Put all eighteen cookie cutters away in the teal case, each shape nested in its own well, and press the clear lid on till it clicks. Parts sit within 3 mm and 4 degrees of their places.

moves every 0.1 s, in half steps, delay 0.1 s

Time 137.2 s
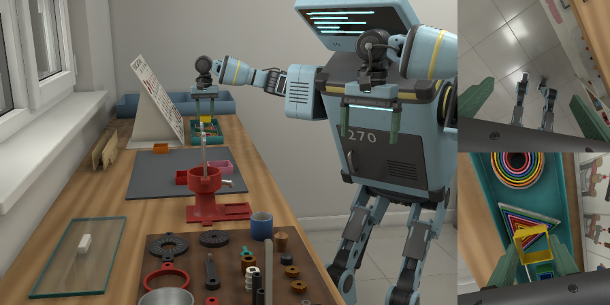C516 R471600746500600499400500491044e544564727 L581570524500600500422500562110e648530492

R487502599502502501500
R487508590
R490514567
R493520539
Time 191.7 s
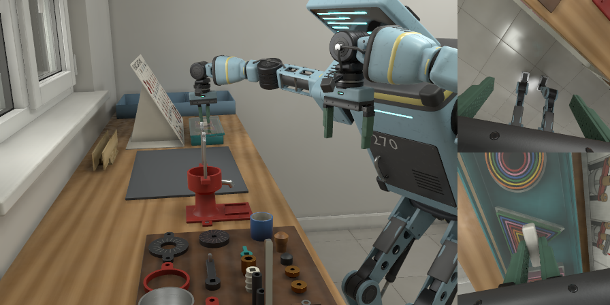C516 R472607736503600501400503491016e538551700 L566570518500600500447500585110e619530465

R503508499501500507500
R500506500502500505500
R498504499
hold
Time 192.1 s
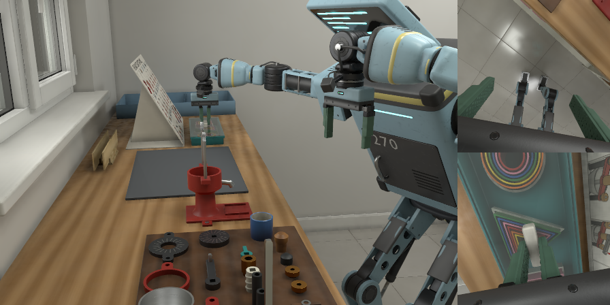C516 R472608735500600501400500491016e542555704 L566570518500600500447500585110e619530465

hold
R497504501
R497508501
R500512500
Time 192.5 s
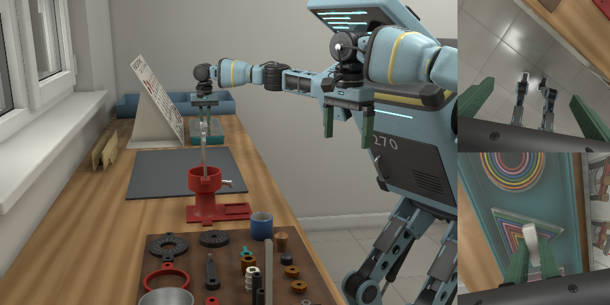C516 R471608735500600501400500491016e542555703 L566570518500600500447500585110e619530465

R500518500
R500526500
R500530500
R500534500
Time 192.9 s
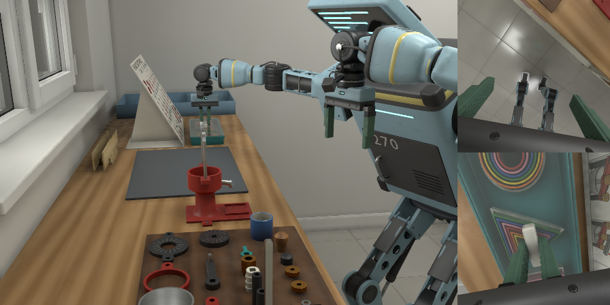C516 R472609735500600502400500491016e542555704 L566570517500600500447500585110e619530465

R499534502
hold
R499530502
R499522502
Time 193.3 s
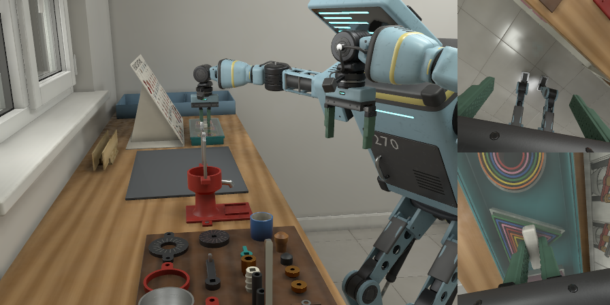C516 R472609735500600502400500491016e542555703 L567570517500600500447500585110e619530465

R499514502
R499504502
R499496502
hold
